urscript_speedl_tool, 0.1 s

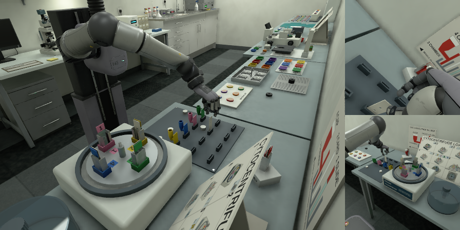R 128 394 644, 7 100 -4, 73 -8 -67, 11, tips 13 23 104, 13 56 105, 6 37 62, -8 33 55. Base. Camera 489, -3 52 85, 100 5 0

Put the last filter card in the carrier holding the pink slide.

speedl(in_tool([-0.009, -0.003, 0.036, -0.03, -0.07, -0.01]), a=5)
rq_move(230)
set_thumb([0.002, 0.042, -0.001])
set_index([0.002, -0.039, 0.001])
set_middle([0.000, 0.000, 0.000])
set_ring([0.000, 0.000, 0.000])
set_base([0.000, 0.000, 0.00])
